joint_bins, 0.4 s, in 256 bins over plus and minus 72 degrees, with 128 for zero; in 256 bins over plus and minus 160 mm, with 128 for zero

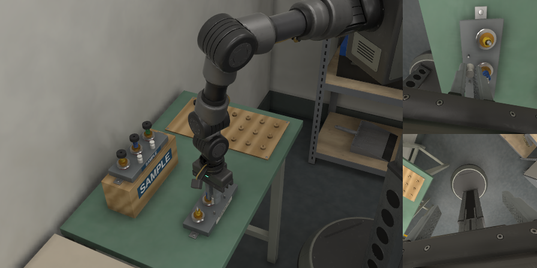R joints 132 15 -83 134 -70 40 -141, 305 -82 478, 0 0 -100, 0 -100 0, 110. L joints 49 111 -129 105 -12 -1 13, 13 656 80, 0 0 -100, 90 43 0, 14. Torso joints 897. Base. Camera -889 999 1125, 72 -26 -64, -37 -93 -5

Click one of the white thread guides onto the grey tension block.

128 128 128 128 128 128 128 255 129 126 123 126 132 128 128 15 128 128 128 128
